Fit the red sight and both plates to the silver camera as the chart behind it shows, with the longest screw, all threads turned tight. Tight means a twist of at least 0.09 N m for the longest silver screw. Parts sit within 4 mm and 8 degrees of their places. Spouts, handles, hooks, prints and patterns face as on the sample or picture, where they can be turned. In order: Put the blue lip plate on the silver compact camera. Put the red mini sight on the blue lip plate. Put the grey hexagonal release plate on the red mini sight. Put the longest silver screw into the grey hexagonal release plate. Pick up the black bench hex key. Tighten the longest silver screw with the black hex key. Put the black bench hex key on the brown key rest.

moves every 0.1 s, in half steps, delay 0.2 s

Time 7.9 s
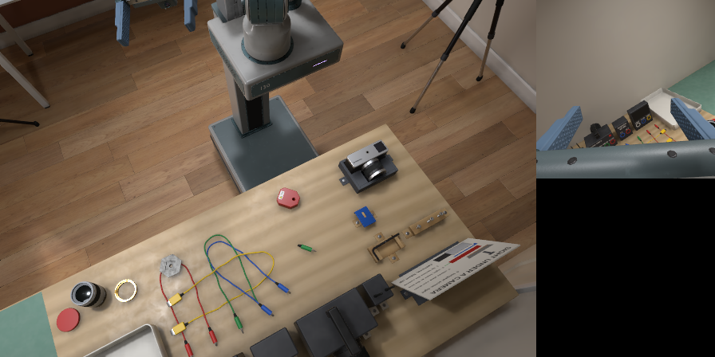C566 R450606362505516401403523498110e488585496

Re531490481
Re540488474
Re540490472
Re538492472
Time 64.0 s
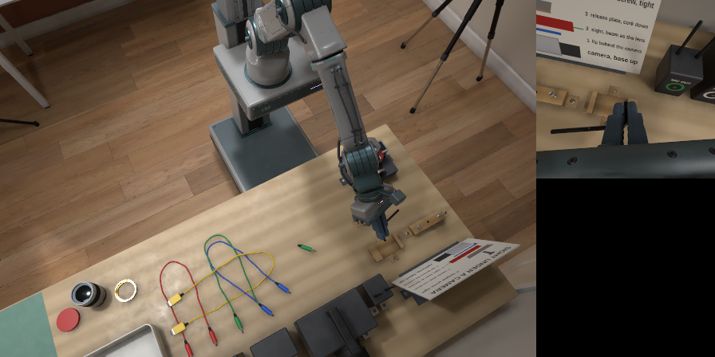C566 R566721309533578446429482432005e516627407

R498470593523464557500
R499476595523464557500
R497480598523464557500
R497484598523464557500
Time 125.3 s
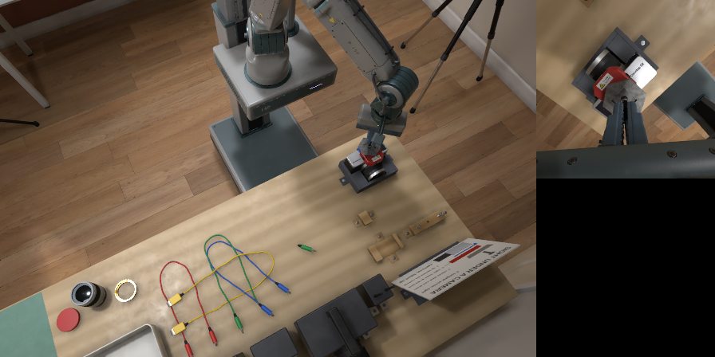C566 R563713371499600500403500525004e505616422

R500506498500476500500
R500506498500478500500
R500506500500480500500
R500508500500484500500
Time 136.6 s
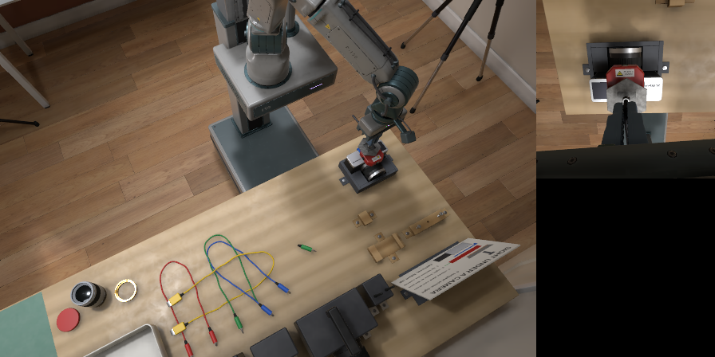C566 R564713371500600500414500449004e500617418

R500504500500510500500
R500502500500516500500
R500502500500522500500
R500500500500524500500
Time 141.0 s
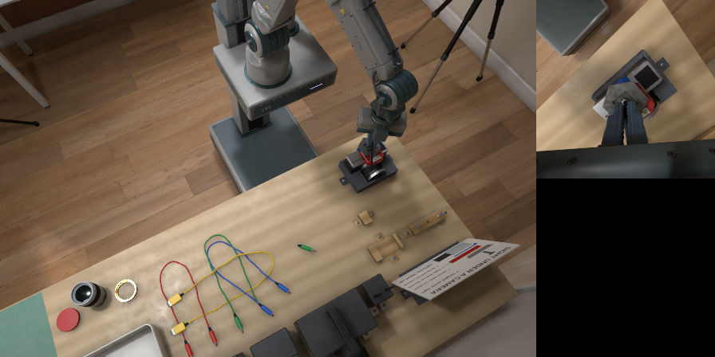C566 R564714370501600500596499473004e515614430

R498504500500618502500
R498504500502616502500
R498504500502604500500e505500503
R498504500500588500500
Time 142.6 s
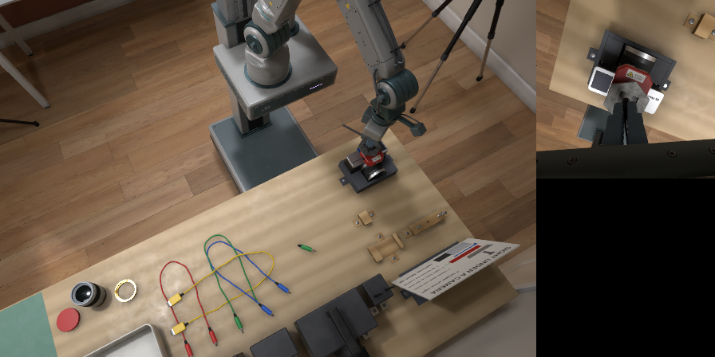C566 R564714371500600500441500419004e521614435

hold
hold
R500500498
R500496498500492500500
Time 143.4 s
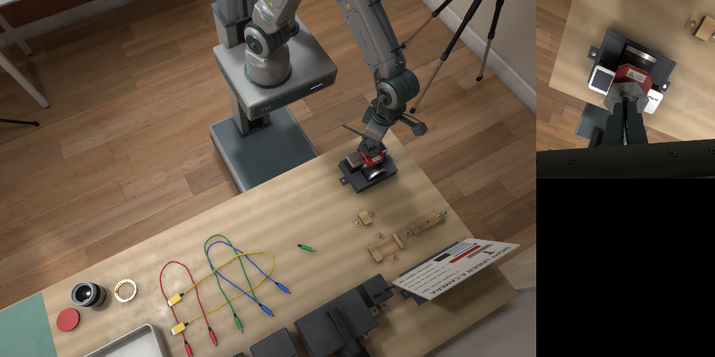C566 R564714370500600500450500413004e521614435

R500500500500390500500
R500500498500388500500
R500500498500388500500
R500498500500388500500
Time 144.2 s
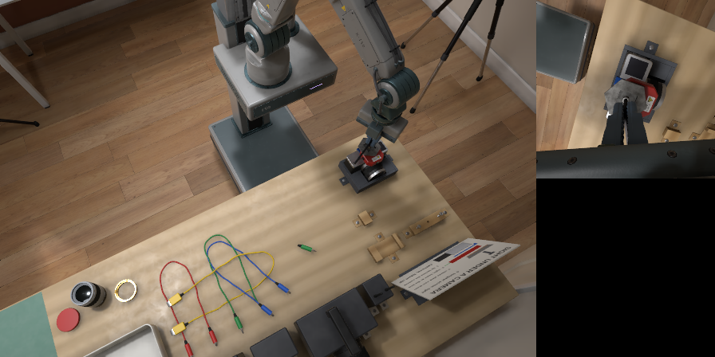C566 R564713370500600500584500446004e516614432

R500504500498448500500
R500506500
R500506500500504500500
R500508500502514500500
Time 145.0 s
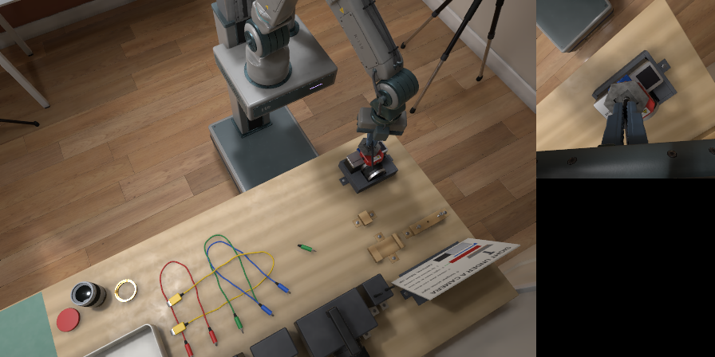C566 R563713370500600500599500488004e515614430

hold
R500506500
R500504500
R500500500500492500500
R500498500500484500500
R500496500500480500500
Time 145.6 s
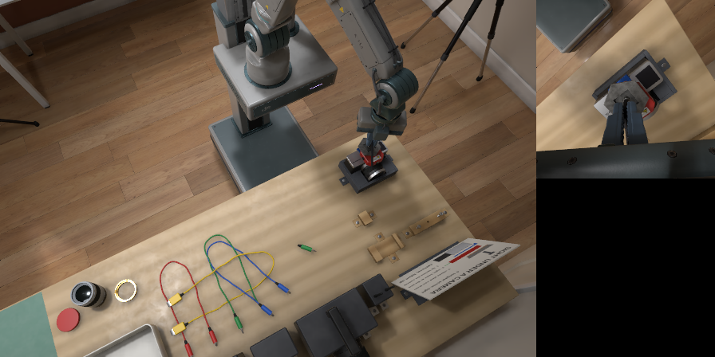C566 R563713370500600499599500487004e515614431

R500498500500480500500
hold
R500500500
hold
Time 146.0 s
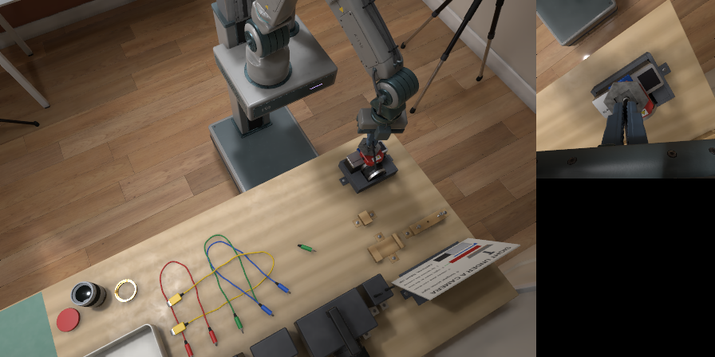C566 R564713370500600500600500500004e514614431

hold
R502500500500502500500
R502500500500506500500
R502500500500508500500
R500500500500508500500
hold
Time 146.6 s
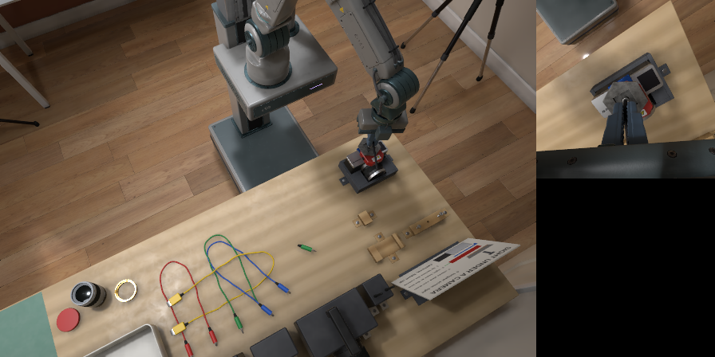C566 R564713370500600500600500499004e515614430

hold
R500502502
R500504502500502500500
R500504500500506500500
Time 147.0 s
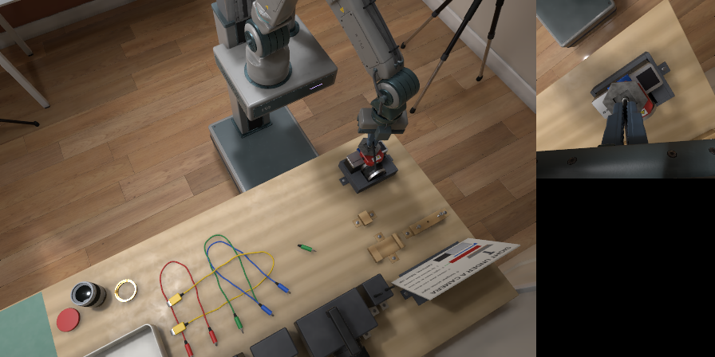C566 R564713370500600500600500496004e515614431

R500504500500508500500
R500504500500510500500
R498502500500512500500
R498502500502510500500
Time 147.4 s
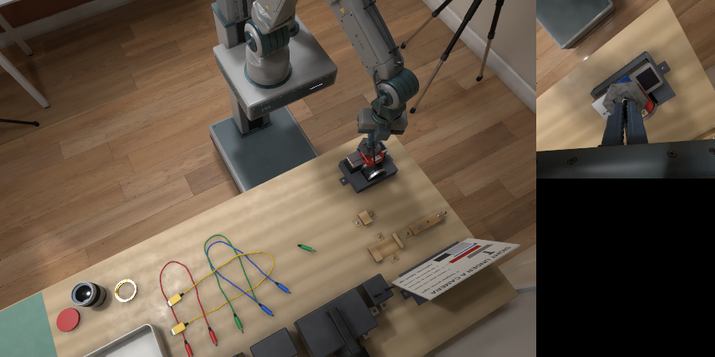C566 R564714370500600499600500492004e515614430

hold
R500504500500502502500
hold
hold
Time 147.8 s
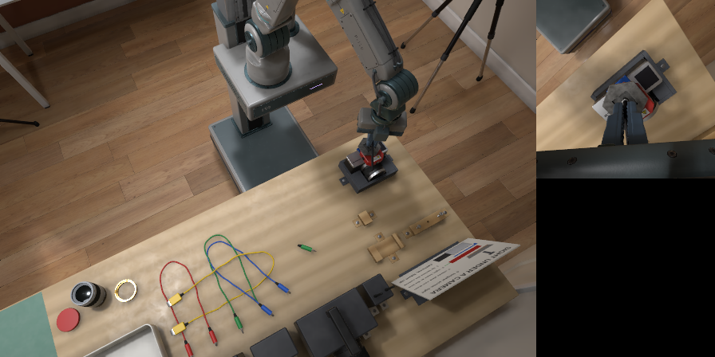C566 R564714370501600500599499486004e515614430

hold
R498502502500508500500
R498502502500518500500
R498502502502528500500
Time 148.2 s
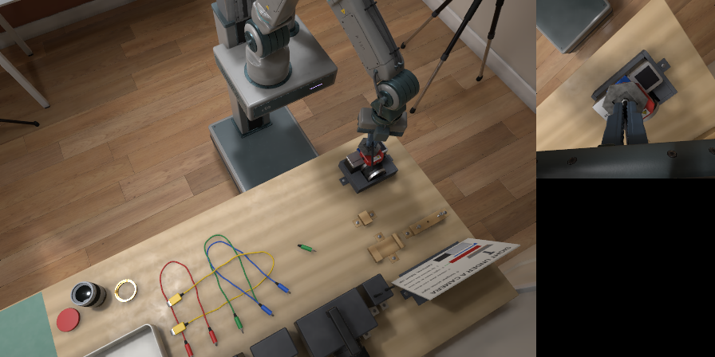C566 R564714370500600500599500486004e516614430

R500502500502534500500
R500502500500532500500
R500502502500526500500
hold
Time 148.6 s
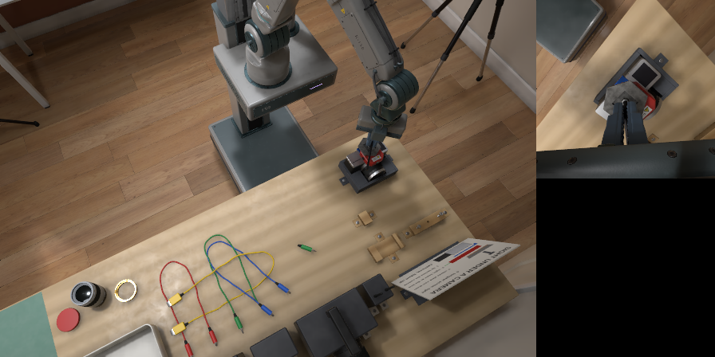C566 R564714370500600500595500469004e516614431

R500502502502506500500
hold
hold
R500502502500508500500
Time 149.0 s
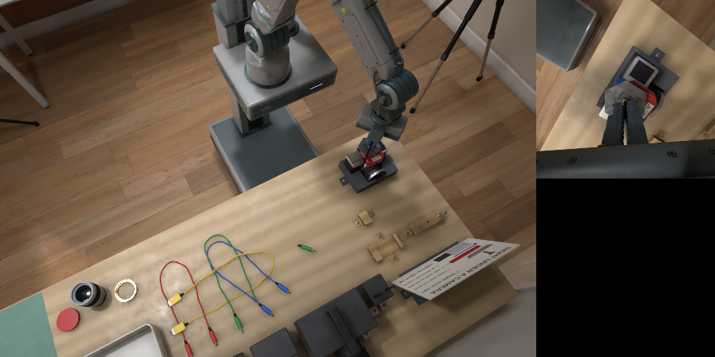C566 R564714370500600500591500458004e516614431

R500502502500518500500
R500502502500528500500
R500502502502534500500
R500502502502532500500
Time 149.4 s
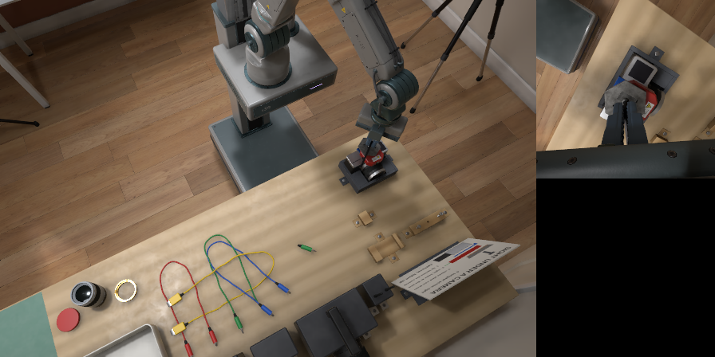C566 R564714370500600499588500452004e516614431

R500502502500526500500
R500502502500516500500
hold
hold
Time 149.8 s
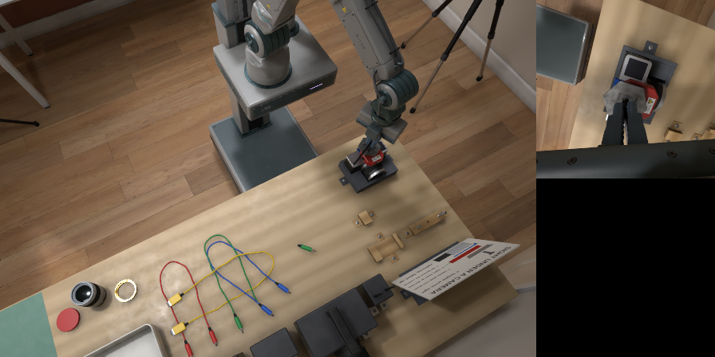C566 R564714370500600500576500435004e517614432

R500502502500508500500
R500502502500516500500
R500502502502524500500
R500502502502532500500
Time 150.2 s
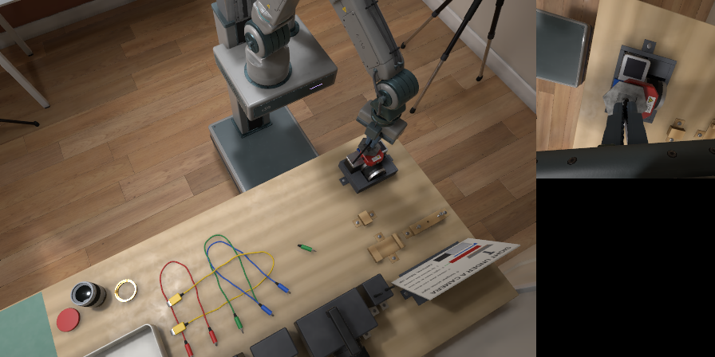C566 R564714370500600499573500432004e517614432

R500502502500536500500
R500502502500536500500
R500502502500532500500
R500502500500524500500
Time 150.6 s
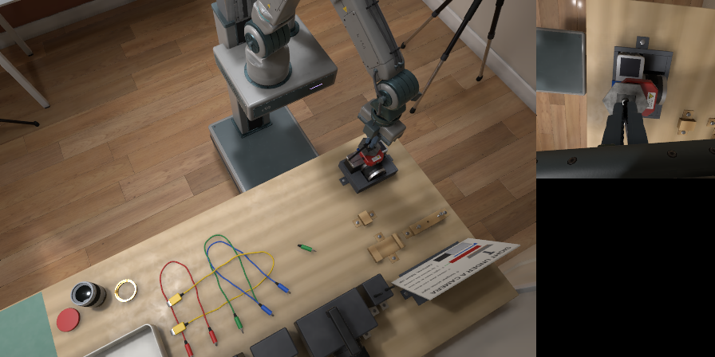C566 R564714370500600500558500419005e518614432

hold
R500502500500506498500
hold
R500502502
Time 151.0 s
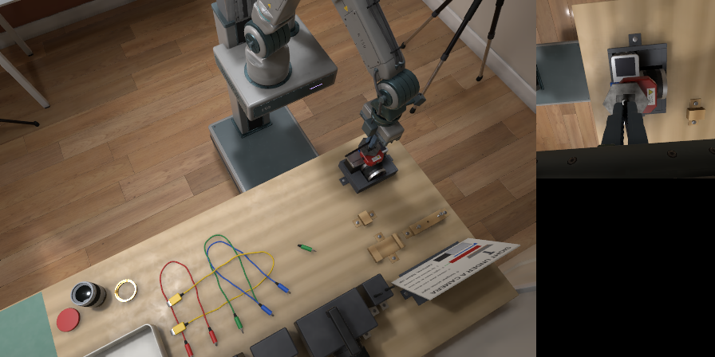C566 R564714370499600500545500411005e518614433

R500502502500504500500
R500502502500510500500
R500502502500516500500
R500502500500520500500
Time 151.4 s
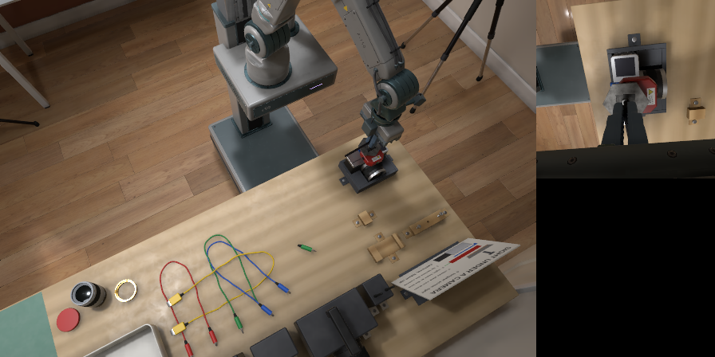C566 R564714370500600500544500410005e518614433

R500502500500520500500
R500502500500516498500
hold
hold
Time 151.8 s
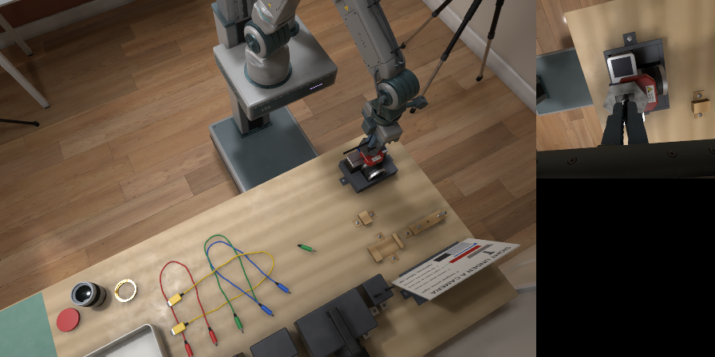C566 R564714370500600500532500405005e519614433

R500502502500502500519
hold
hold
hold
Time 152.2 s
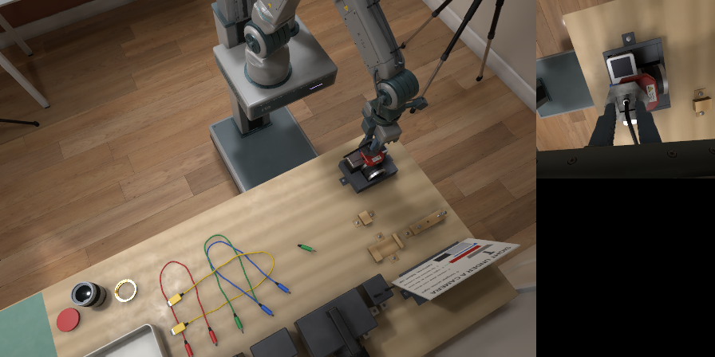C566 R564715371500600500531500405024e519614433

R500498498
R500490498
R500482500500498500500
R500472500498490498500
R500466500491476497500
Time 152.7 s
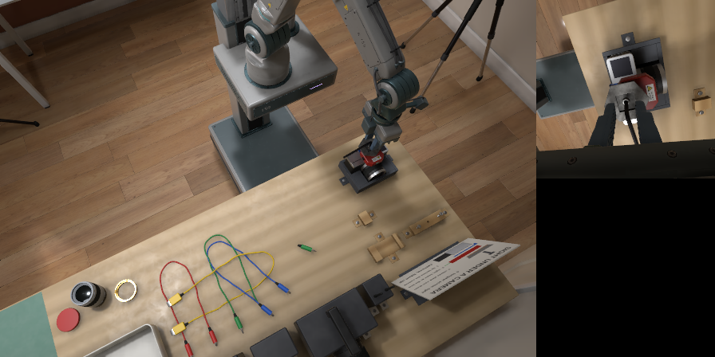C566 R564713370500600500531500405024e519614433

R498470502485458494500
R497480507479442495500
R495490507475432496500
R495494507473428498500
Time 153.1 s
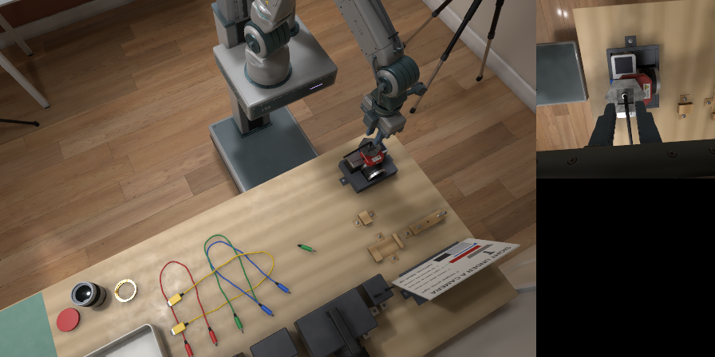C566 R564708371503600493551492414024e515612437

R493496509472428500500
R495496509470428503500
R495496509468430505500
R495498509465430509500
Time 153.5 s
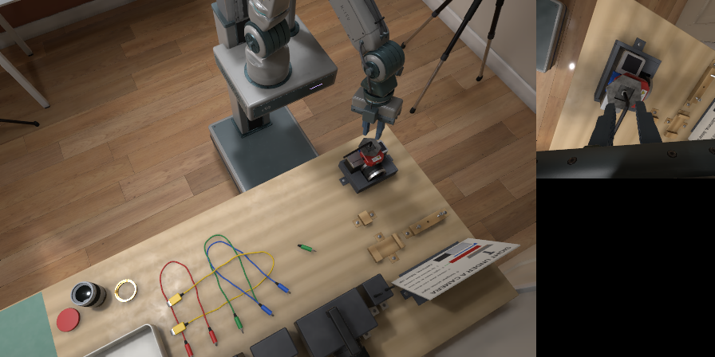C566 R563706372512597477585479453024e508609445

R495500509463432512500
R495502509464434514500
R495504507464436516500
R495508507464440518500
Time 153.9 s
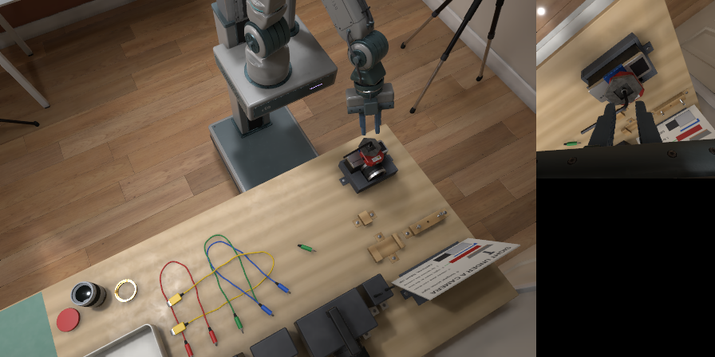C566 R562706374520590462598480505024e502607452

R497518505470452515500
R498528502478466512500
R500530500489482506500
R502524502
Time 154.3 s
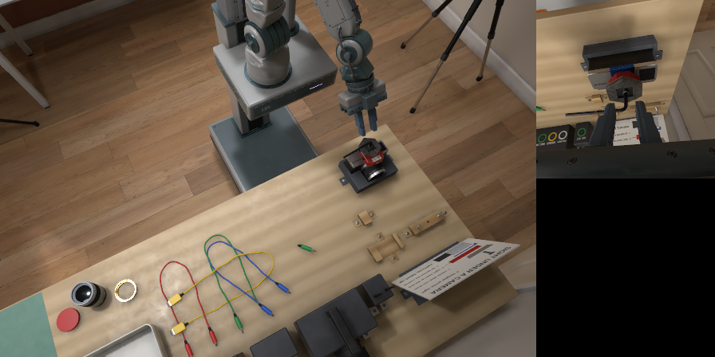C566 R561709375527583451589497545024e499607456

R500514502
hold
hold
hold
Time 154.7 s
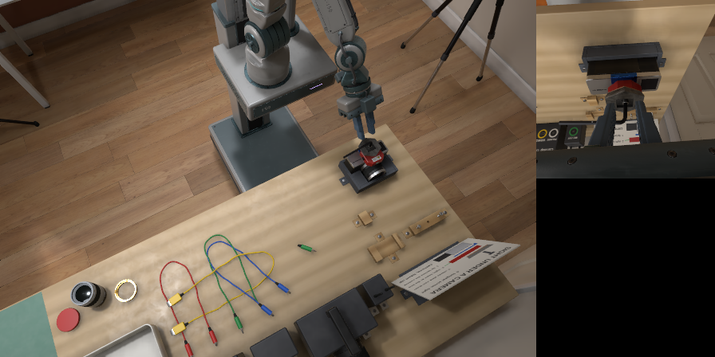C566 R561713375528582450587500549024e501607454

R503502493498500500500
R506506489
R509512482
R511514478498500498500
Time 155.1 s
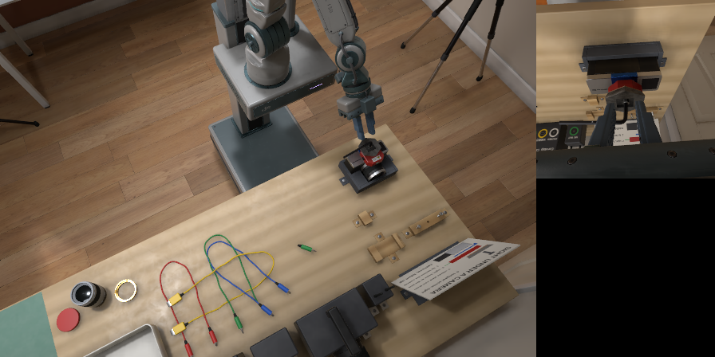C566 R562713375528582450587500549024e501607453

R509512482
R507506491
R501500496
hold
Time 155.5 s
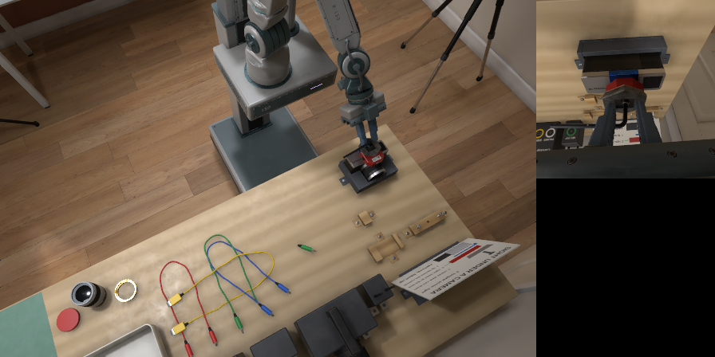C566 R564716371529581449587500549024e505608449

hold
hold
R500500500500500500476
hold
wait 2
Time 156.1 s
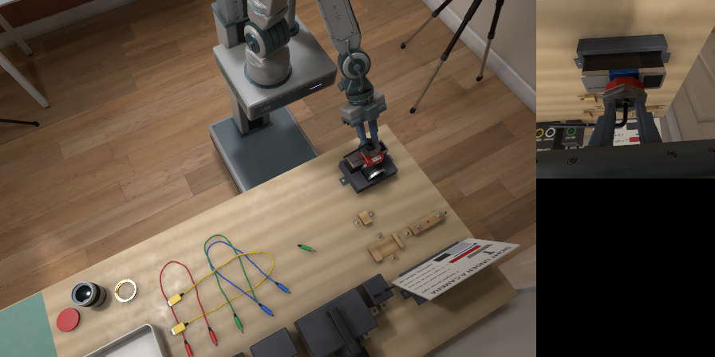C566 R564716371529581449587500549010e505608449

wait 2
R500498500
R500494500
R499482494
R500468484500502500500
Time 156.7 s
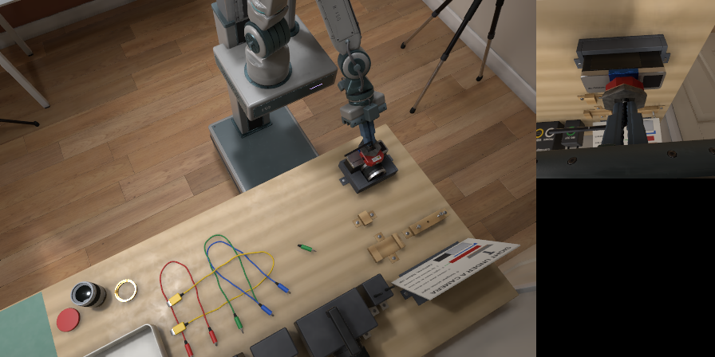C566 R564716371529581449587500549004e505608449

R501462467501508494500
R502464449506520485500
R500474437510536474500
R502484433513550464500
